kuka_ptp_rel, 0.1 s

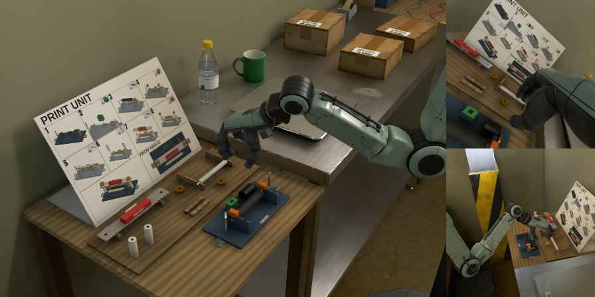R joints 17 5 117 -22 -84 26, 559 -207 62, 7 -9 -99, 66 -74 11, 44, tips 19 22 149, 30 85 150, 8 85 150, -13 49 79. Torso joints 718. Base. Camera 815 840 813, -17 -81 -56, -98 22 -2

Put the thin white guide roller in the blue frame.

PTP_REL {A1 0.31, A2 0.30, A3 -1.04, A4 -0.17, A5 1.35, A6 0.05}
GRIP(41.0)
SET_index({index_x 0.0, index_y -1.7, index_z -0.5})
SET_middle({middle_x 0.0, middle_y -1.7, middle_z -0.5})
